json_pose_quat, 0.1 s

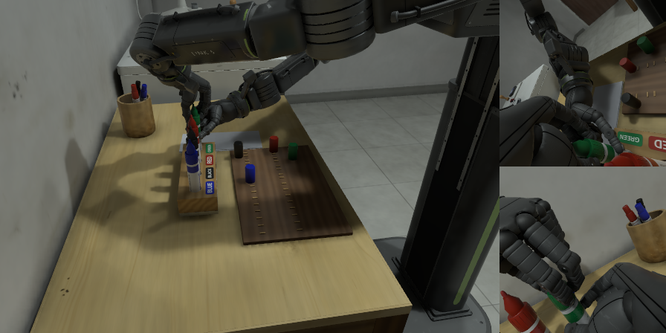R 564 -37 828, 47 82 -34, 87 -50 0, 7, tips 14 25 104, 13 51 105, 6 38 53, -8 36 47, -19 35 43. L 563 -37 870, 16 -16 -98, 69 72 0, 15, tips 13 -25 104, 20 -53 105, 5 -52 105, -8 -33 49, -18 -33 44. Base. Camera 555 682 1195, -13 -83 -54, -99 16 -1
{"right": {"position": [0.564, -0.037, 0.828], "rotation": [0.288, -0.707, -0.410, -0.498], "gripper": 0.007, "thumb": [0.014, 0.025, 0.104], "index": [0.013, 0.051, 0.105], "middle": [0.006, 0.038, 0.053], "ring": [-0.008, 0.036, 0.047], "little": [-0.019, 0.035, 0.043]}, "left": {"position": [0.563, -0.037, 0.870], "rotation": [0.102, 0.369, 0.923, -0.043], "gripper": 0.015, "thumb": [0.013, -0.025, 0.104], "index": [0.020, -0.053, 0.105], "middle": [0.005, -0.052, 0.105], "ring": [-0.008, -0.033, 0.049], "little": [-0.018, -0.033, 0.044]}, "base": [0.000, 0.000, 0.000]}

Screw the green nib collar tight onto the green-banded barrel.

{"right": {"position": [0.563, -0.038, 0.828], "rotation": [0.289, -0.707, -0.410, -0.498], "gripper": 0.000, "thumb": [0.016, 0.044, 0.098], "index": [0.016, 0.032, 0.097], "little": [-0.018, 0.035, 0.043]}, "left": {"position": [0.562, -0.037, 0.870], "rotation": [0.105, 0.417, 0.902, -0.047], "gripper": 0.000, "thumb": [0.014, -0.037, 0.100], "index": [0.019, -0.045, 0.103], "middle": [0.005, -0.047, 0.103], "ring": [-0.008, -0.034, 0.048]}}
